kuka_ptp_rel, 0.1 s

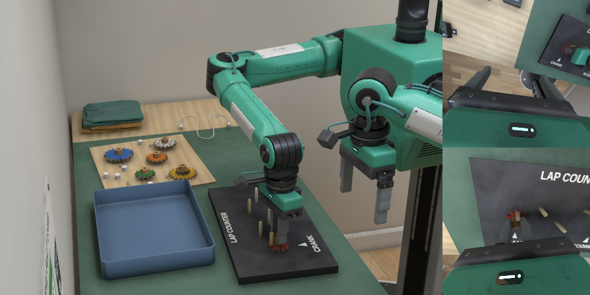R joints 91 -7 -98 85 -89 82 -94, 476 191 855, 1 0 -100, 11 -99 0, 19. L joints 114 81 -90 121 106 -109 42, 419 426 1058, 0 0 -100, 0 -100 0, 110. Torso joints 552. Base. Camera 982 1292 1630, -29 -86 -42, -95 33 -1

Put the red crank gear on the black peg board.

R: PTP_REL {A1 -0.06, A2 -0.01, A3 -0.06, A4 -0.03, A5 -0.05, A6 -0.06, A7 -0.01}
R: GRIP(1.0)
